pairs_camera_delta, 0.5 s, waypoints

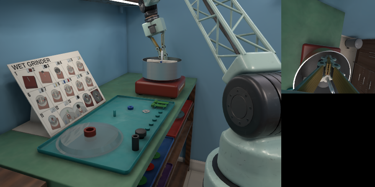R 146 -210 1360, 31 93 19, 88 -21 -42, 0. Base. Camera 408, 0 -95 -31

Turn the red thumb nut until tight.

position x=-13 y=+10 z=+8 rotation rx=-0.1 ry=+0.0 rz=+0.1 | base forward=+0 left=+0 turn_left=+0.0
